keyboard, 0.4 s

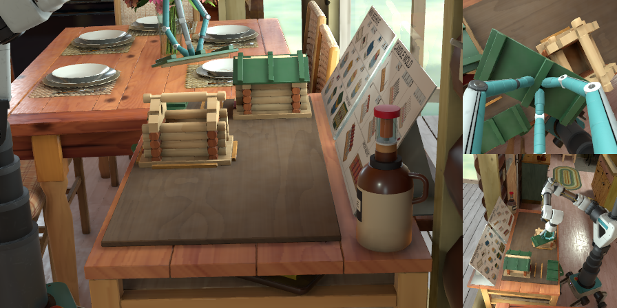R -112 408 1787, 20 94 -27, -86 3 -52, 12, tips 0 -17 199, 9 4 198, -9 5 198. Base. Camera 620, -2 35 94, 100 4 0

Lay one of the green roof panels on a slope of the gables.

> a10 f18 s47 k5 e15 l2 x12
